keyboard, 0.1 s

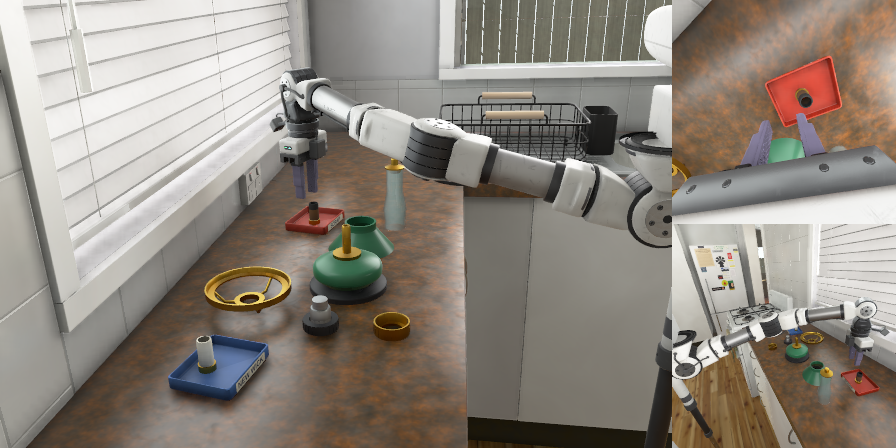R -81 417 1303, 0 100 1, 53 -1 85, 36. Base. Camera 513, -1 36 93, 100 4 0

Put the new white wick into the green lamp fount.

> a5 s23 q2
